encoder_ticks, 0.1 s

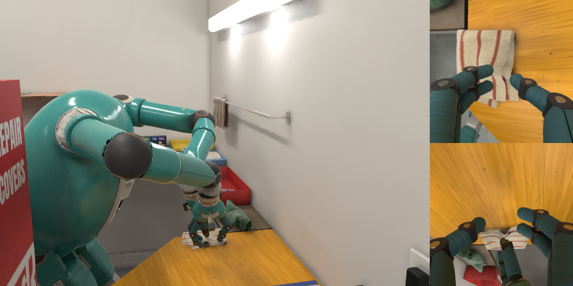R joints 80 82 -75 123 -90 51 49, 408 -186 785, 2 39 -92, -99 -12 -8, 40, tips 0 -29 146, 12 28 147, -12 28 146. L joints 111 9 -95 89 -101 94 25, 392 -56 762, 21 37 -90, 20 -92 -34, 21, tips 0 20 146, 12 -18 147, -12 -18 146. Torso joints 411. Base. Camera 410 -1317 1276, 1 98 -18, 100 -1 0
2961,2984,1194,3451,1029,2625,2603,40,0,-29,146,12,28,147,-12,28,146,3314,2156,964,3062,896,3118,2327,21,0,20,146,12,-18,147,-12,-18,146,411,0,0,2048

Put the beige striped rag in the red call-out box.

2961,2984,1194,3451,1028,2625,2604,40,0,-29,145,12,28,147,-12,28,146,3314,2185,976,3102,887,3100,2341,21,0,20,146,12,-18,147,-12,-18,146,411,0,0,2048
